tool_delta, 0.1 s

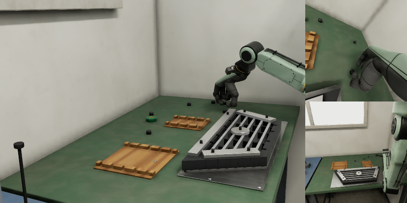R 284 391 1389, 0 100 0, -45 0 89, 13, tips 22 34 128, 23 79 130, 8 52 90, -13 48 79. Base. Camera 417, -1 25 97, 100 4 0

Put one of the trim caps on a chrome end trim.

R500499508500500500501t500500500i500500500m500500500r500500500 B500500500
